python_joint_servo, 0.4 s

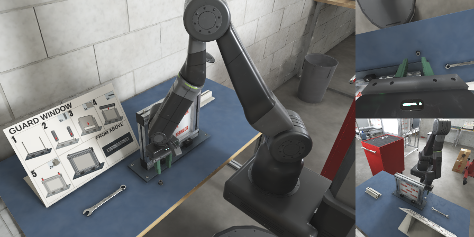R joints -41 43 111 0 27 48, 383 198 844, 0 0 -100, 11 99 0, 36. Torso joints 483. Base. Camera -149 688 1608, 55 -58 -60, -72 -69 1
arm.servo_j([-0.723, 0.750, 1.930, -0.007, 0.463, 0.842])
arm.gripper.move(0.036)
torso.move(0.483)
base.move(0.000, 0.000, 0.000)

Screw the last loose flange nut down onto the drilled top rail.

arm.servo_j([-0.735, 0.833, 1.895, -0.010, 0.410, 0.707])
